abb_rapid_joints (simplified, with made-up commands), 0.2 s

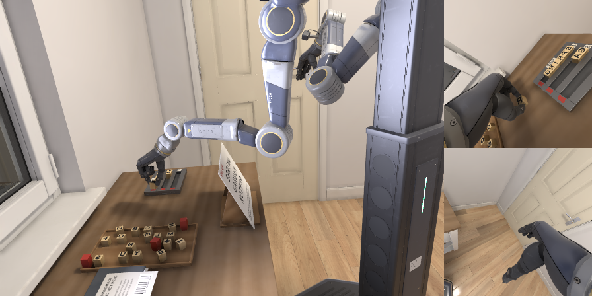R joints -66 50 71 128 -37 -97 -36, 422 -165 335, 0 0 -100, 100 0 0, 96, tips 15 -12 123, 21 106 124, 4 106 125, -13 107 122, -28 104 102. L joints 45 10 -3 81 -2 -50 2, 428 520 88, 4 8 -100, -72 -68 -8, 5, tips 15 -33 124, 15 -63 125, 7 -45 63, -10 -41 57, -22 -42 51. Torso joints 687. Base. Camera -587 724 550, 85 -40 -34, -46 -88 -10
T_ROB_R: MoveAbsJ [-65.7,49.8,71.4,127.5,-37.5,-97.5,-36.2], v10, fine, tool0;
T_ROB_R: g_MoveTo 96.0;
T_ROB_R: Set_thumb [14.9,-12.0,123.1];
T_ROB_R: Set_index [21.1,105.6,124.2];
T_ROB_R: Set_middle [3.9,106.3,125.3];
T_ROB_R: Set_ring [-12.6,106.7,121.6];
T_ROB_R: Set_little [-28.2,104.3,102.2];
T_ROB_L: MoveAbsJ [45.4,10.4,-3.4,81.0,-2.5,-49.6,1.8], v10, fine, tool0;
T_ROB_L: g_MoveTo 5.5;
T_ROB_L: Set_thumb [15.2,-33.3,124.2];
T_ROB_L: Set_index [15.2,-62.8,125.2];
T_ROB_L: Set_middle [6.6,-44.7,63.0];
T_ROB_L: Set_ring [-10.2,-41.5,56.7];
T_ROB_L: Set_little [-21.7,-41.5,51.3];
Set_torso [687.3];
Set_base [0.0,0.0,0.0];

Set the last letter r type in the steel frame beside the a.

T_ROB_L: MoveAbsJ [34.9,14.2,-6.3,75.9,-18.3,-50.6,27.9], v400, fine, tool0;
T_ROB_L: g_MoveTo 0.0;
T_ROB_L: Set_thumb [16.1,-48.4,119.5];
T_ROB_L: Set_index [17.1,-48.7,121.0];
T_ROB_L: Set_middle [6.6,-44.8,62.8];
T_ROB_L: Set_ring [-10.4,-41.7,56.6];
T_ROB_L: Set_little [-21.1,-40.7,51.8];
Set_base [0.0,-0.1,0.0];
